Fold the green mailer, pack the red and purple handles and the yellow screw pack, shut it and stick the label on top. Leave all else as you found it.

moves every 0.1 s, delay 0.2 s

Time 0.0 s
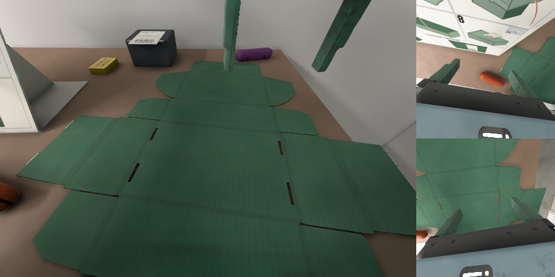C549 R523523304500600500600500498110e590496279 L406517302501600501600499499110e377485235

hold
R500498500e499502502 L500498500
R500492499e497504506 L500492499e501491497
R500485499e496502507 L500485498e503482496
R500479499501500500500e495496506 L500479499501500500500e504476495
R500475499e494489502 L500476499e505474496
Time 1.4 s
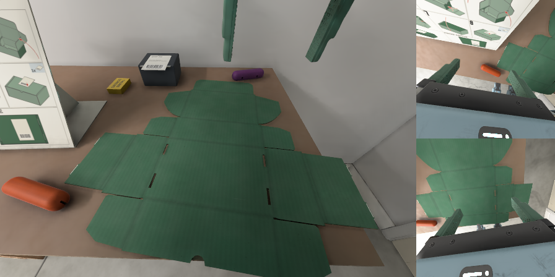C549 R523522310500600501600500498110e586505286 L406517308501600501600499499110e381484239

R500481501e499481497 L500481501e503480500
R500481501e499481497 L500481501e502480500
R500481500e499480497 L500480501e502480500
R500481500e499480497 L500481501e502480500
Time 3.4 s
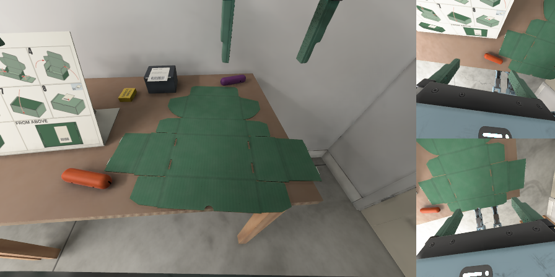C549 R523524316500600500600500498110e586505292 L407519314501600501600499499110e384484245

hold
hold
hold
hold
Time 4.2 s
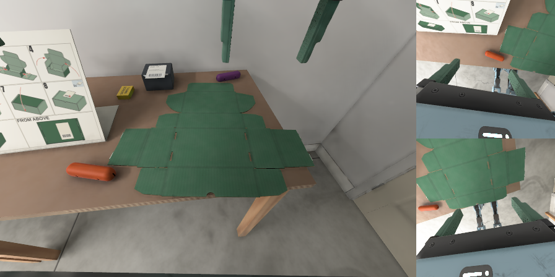C549 R523525316500600500600500498110e586505288 L407519314501600501600499499110e383484244

R499500499
R497501498499500502500
R495501497498501504500
R493502495497502505500
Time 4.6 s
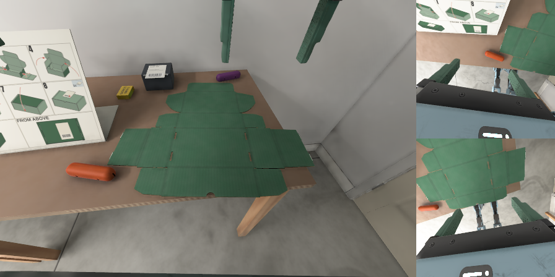C549 R523525315500600500600500498110e585505288 L407519314501600501600499499110e383484244

R489502493496502507500e504501499
R486502491495503508500e504501499
R484501489493504510500e504502500
R482501487491504512500e505503500
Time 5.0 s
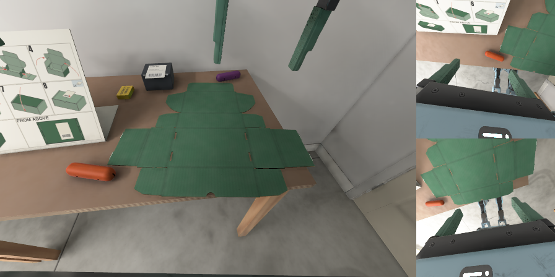C549 R519525313491599495599509495110e586506288 L407519314501600501600499499110e383484244

R480500484490505513500e506505500
R479497482488507513500e505506501
R477493480486508515500e506506501
R476490478484509516500e508506500
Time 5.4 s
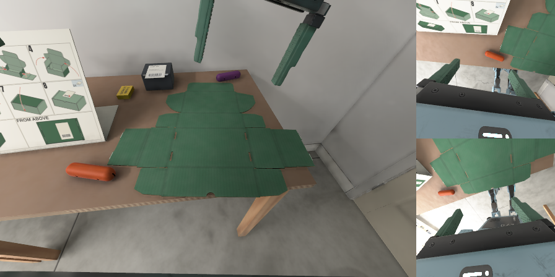C549 R511526307473595483596525486110e588507288 L407519314501600500600499499110e383484244

R476487477481510516500e509508500
R476482476478511516500e509508500
R477477477475512516500e509508500
R478472479472512515500e509507499
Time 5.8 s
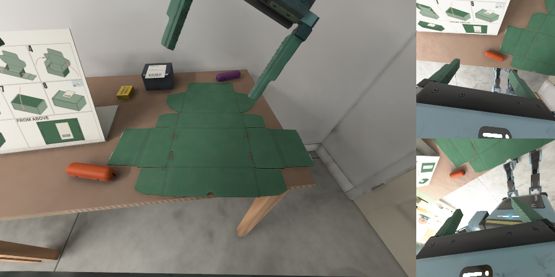C549 R500521297449579466585539464110e591510288 L407519314501600501600499499110e383484244

R480467482468513515500e509510500
R483463486465514514500e509510500
R487459491463514512500e512510498
R490457497460514511500e510511499
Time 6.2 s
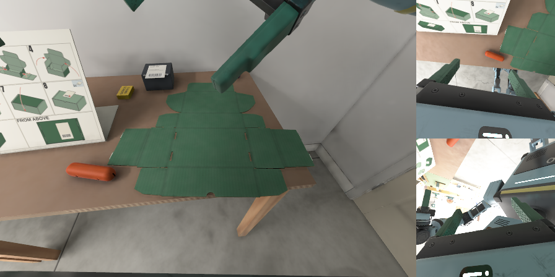C549 R491508289427547451566533433110e595513288 L407519314501600501600499499110e383484244

R492457505457513510500e512512498
R495459513454512509500e511511498
R498462521451512507500e511512498
R499469528450511505500e509513499
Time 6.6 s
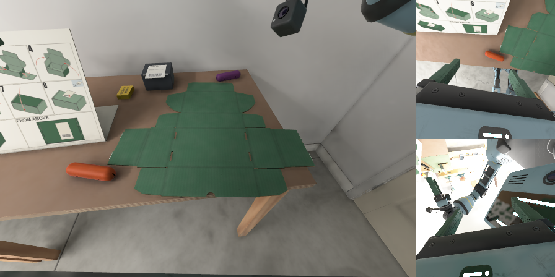C549 R487490289412503452548493412110e600518287 L407519314501600501600499499110e383484244

R500476535449510504500e508512499
R500486540448509503500e506509499
R499497544447508502500e505508499
R497508546447508501500
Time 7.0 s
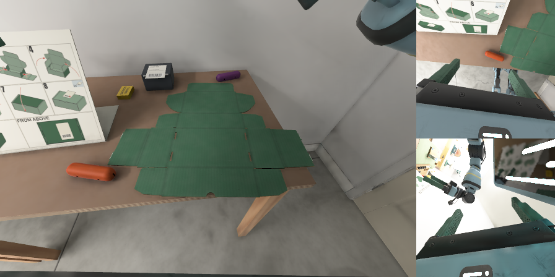C549 R487478302407469478537435434110e604522287 L407519314501600501600499499110e383484244

R496518545448508499500
R495527543448508498500
R495536541449509497500
R496542538450509497500
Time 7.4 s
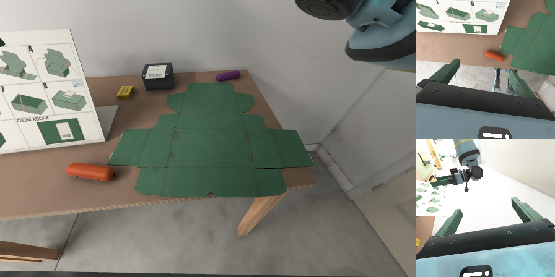C549 R486482321407467516533406496110e605525287 L407519314501600501600499499110e383484244

R498546534451511496500
R501550529453512496500
R504551523455513496500
R507552519456515495500e492495503
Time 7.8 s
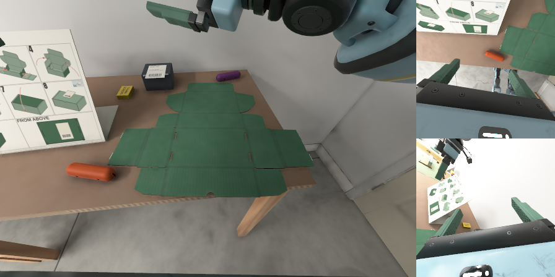C549 R484501336411495545533425557110e603526288 L407519314501600501600499499110e383484244

R511550514458517495500
R515548508460518495500
R517545503462519495500
R519542498464520494500
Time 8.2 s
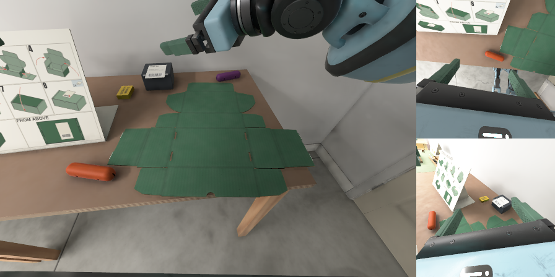C549 R488522344423533555547470583110e600526289 L407519314501600501600499499110e383484244

R521539493466521493500
R522536489469520492500
R522531486472519492500
R523527484474519491500
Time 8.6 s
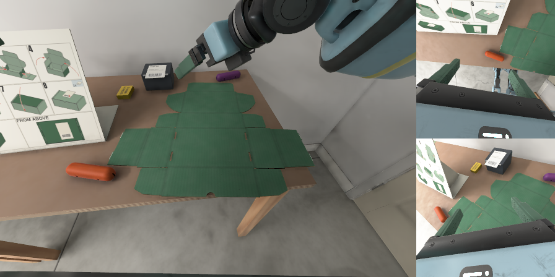C549 R496540342443567549570507571110e597524290 L407519314501600501600499499110e383484244

R523522483477519491500
R522519482479518491500e494498502
R521515481481516490500e494498502
R519512482484515490500e494498502
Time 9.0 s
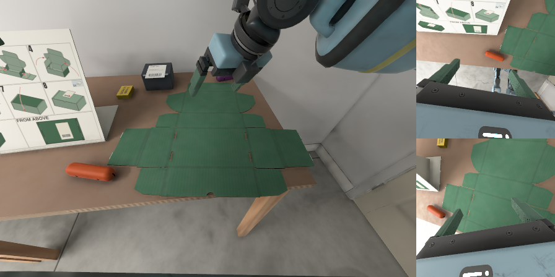C549 R506551335465588533588520543110e595522291 L407519314501600501600499499110e383484244

R518509483486514491500e494498502
R517507484487512491500
R515504485489511492500
R513503487491509492500
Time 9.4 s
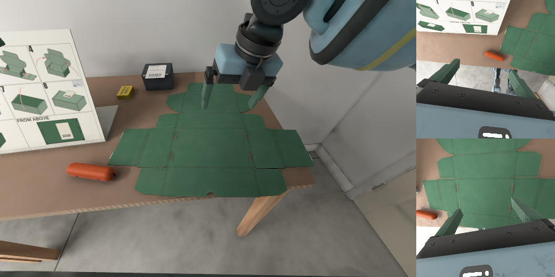C549 R514556327483597516597514518110e593522291 L407519314501600501600499499110e383484244

R512502489492508493500
R510501491494506494500e498501501
R508500492495505495500
R506500494496504497500
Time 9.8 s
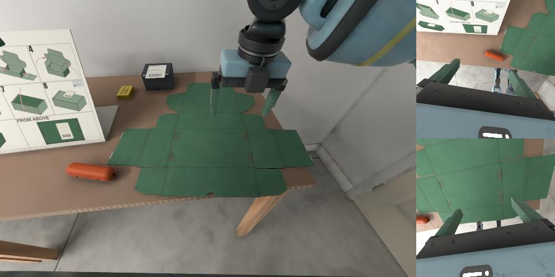C549 R520557322495600505600505504110e592520291 L407519314501600501600499499110e383484244

R504500497498503498500
R502500499499501499500
hold
hold
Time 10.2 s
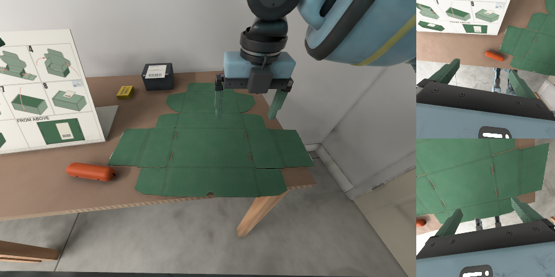C549 R522558320499600501600501498110e592520292 L407519314501600501600499499110e383484244

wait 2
L498499499500499500500
L495498497501498500500
L492497496502497499500
L490496494502496498500
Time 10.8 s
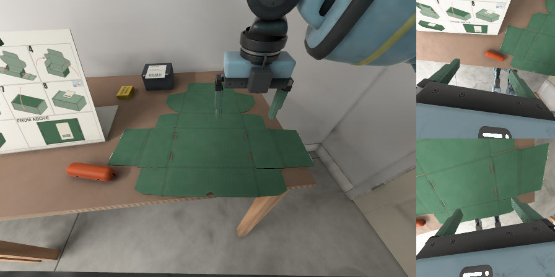C549 R522557320499600500600501499110e591520292 L406519313501600501600499500110e383484243

L488495492502494498500
L487495491502493498500
L485494490502492498500e492503484
L482495488503492498500e491504482
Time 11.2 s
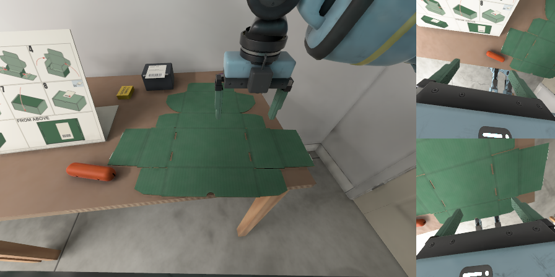C549 R522557320499600500600501499110e591520292 L401517311503600504600496507110e380485240

L481495486503491497500e489507480
L480496485503490496500e487510480
L480497485503490495500e486512480
L480498484504490495500e485514479
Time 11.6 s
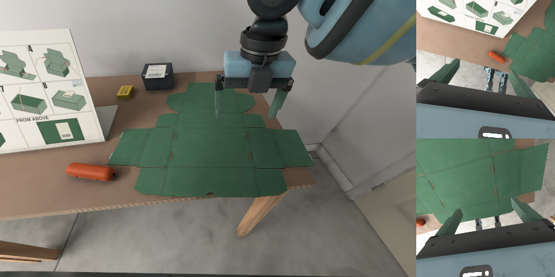C549 R522557320499600500600501499110e591520292 L394515305507599509598491520110e375487232

L481500484504489494500e485517479
L482501484503489493500e485520480
L483504484503490492500e485522482
L485505485503490492500e485524483
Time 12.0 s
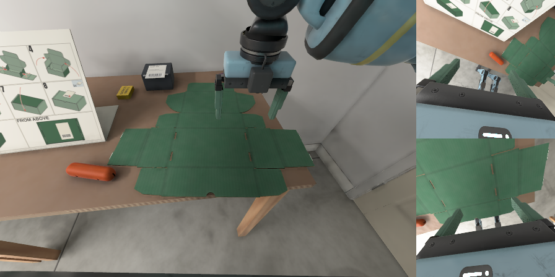C549 R522557320499600500600501499110e591520292 L386515298514598516592481534110e369494223

L487507486503490491500e486526485
L490509488502491491500
L493510491502492491500
L496510493502493490500
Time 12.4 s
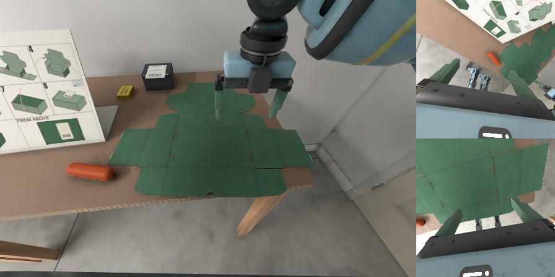C549 R522557320499600500600501499110e591520292 L380517292523594523583468546110e363504216

L499510496502494490500e490531499
L503511499501495490500e492529502
L508512501501497491500e493529506
R500500500 L512515505500499492500e494529512
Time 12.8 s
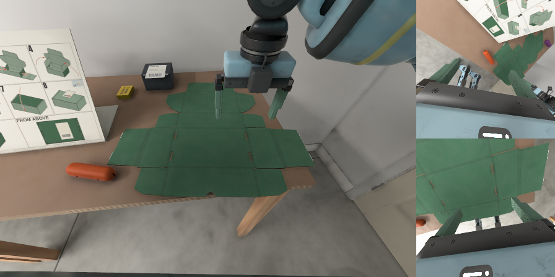C549 R522557320499600500600501499110e592520292 L379521290534589529573455552110e357518214

L516519509498502492500e495530518
L520522512497505493500e497528522
L526524515497507495500e500526526
Re500499499 L532523516497509497500e502521529
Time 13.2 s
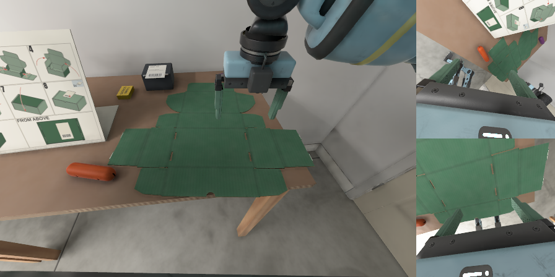C549 R522557320499600500600501499110e591520292 L385529293545585528567447552110e355531219

L536520516497510498500e503517532
L539516514497511499500e505511533
L541514513497511501500e507508533
L542510511498512503500e509503534
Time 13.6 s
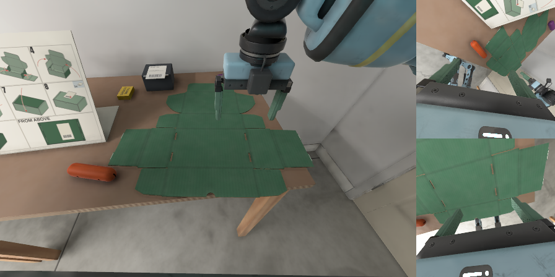C549 R522558320500600500600500499110e591520292 L399538300552584517571447545110e355541231

L542509509499512504500e511499534
L541507506499512505500e512495532
L540505503500511506500e513491530
L538504502500510508500e514488529
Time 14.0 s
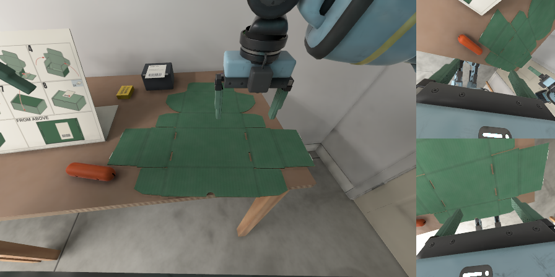C549 R522557320499600500600501499110e591520292 L417542304549587506581452533110e359542246

L535504500500510509500e514485526
L532503499501510509500e514482524
Re500500500 L529503497501509509500e515482521
L526503496501507509500e515481518
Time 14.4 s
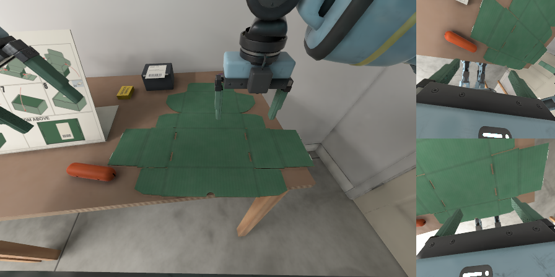C549 R522558320500600500600500499110e591521292 L433544305538593499591463520110e365538259

L522502496502506510500e514479515
L518503496502506510500e515480514
L516502496502506509500e514482512
L513503497502505509500e513483510
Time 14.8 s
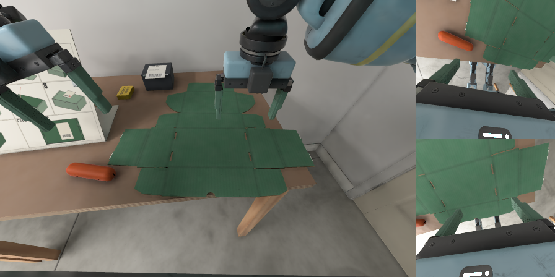C549 R522557320500600500600500499110e591520292 L444545303523597497597477509110e372529267

L510502497502503508500e510483506
L508502497502503507500e510484505
L507502497501503507500e509487505
L505501498501502506500e508487503
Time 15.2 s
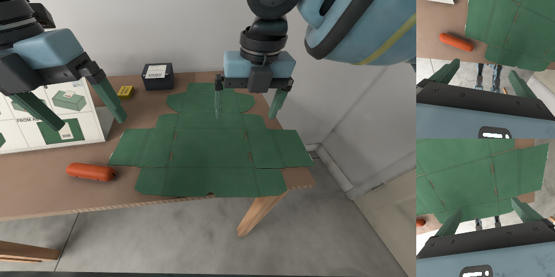C549 R522557320499600500600501499110e591520292 L449546302510599499599490502110e377521271

L503501498501501504500
L502501498501501503500
L502501499501501502500
hold
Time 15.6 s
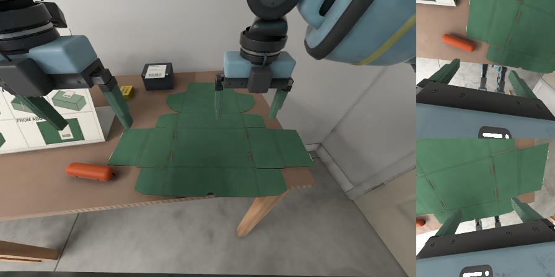C549 R522557320499600500600501499110e591520292 L451547301502600501600498500110e381516272

L500500500500500501500
hold
hold
R499505501501500500470 L500504507500500500460
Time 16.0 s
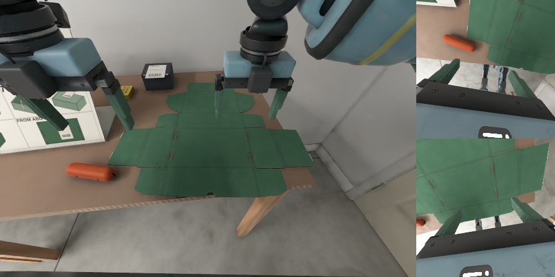C549 R522557320499600500600501499110e591520292 L451547300500600501600500499110e382515273

R498511502502500500500 L500510516500500500460e502504504
R496520504504500500500 L500519527500500500460e504507507
R494527506505500500500 L500525536500500500460e507511511
R493533507506500500500 L500529542500500500460e510514514
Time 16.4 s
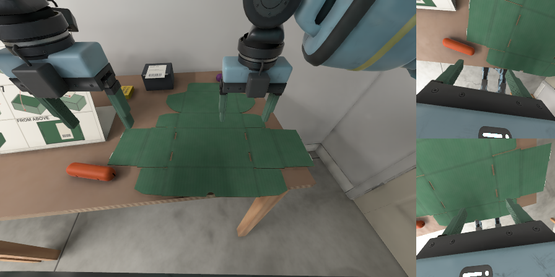C549 R521560320499600502600501499081e591521292 L451550305500600501600500499087e382516274

R493536508508501500500 L500530545501500500460e512514515
R494535507508500500500 L500531545501500500460e513515515
R494530505506500500500 L500531546501500500463e515514515
R496523503504500500500 L500531546e519515517
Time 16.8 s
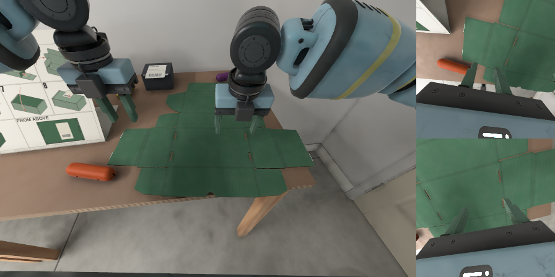C549 R518575323500599513600500498080e591527293 L451562323500600501600500499030e387521280

R498518502 L500530546e521515517
R499515502 L500530544e523514517
R499514501 L500529541e524512515
R499513500 L500525531
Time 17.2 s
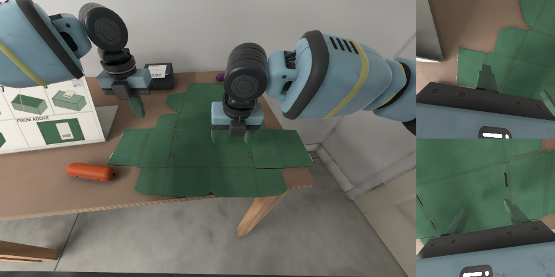C549 R517585325500598517600500499080e591532294 L451575343500600501600500499000e395528287

R499513500 L500521521
R500514500 L500519511
R500513500 L501517505
R500513500 L500517502
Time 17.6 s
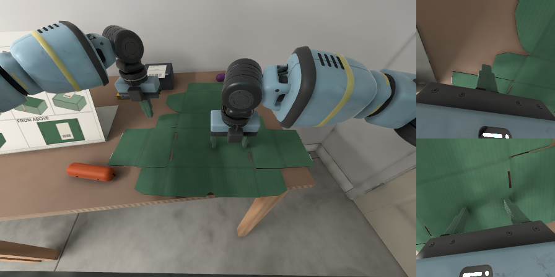C549 R516591325500598517600500499080e590535295 L451586355500600501600500499000e403533292

R500517500 L500515501
R501518500 L500510501
hold
hold
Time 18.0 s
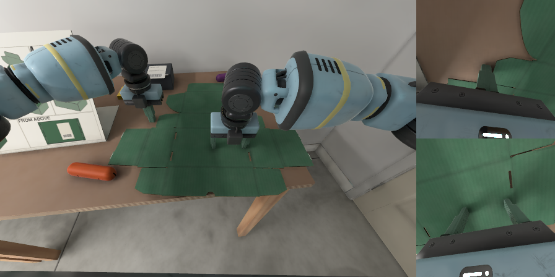C549 R516591326500598519600500499080e590537295 L451591356500600502600500499000e404537294

L503505502
L506504502
L509504501
R500518500 L511503501
R500518500499500500500 L511499501
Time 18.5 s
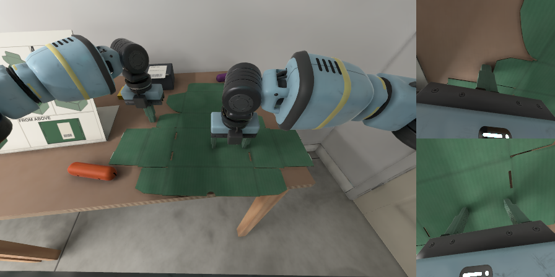C549 R517591326500598519600500499080e591537295 L452591356499600502600501499000e404537294

L508494502
L505487502
L506483502
L510481502
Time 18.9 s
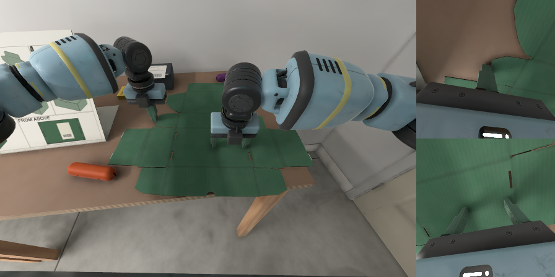C549 R517591326500598519600500499080e591536295 L454590356499600502600501499000e406537295

L514479502
L519479502e513486504
L523482502
L528488502
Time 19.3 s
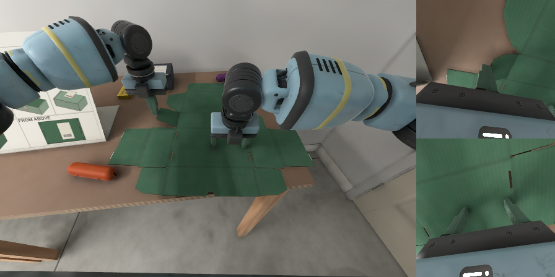C549 R517591326500598519600500499080e591536295 L457581355499600502600501499000e408533295

L533495502
L534501502
L533505502
L531512502
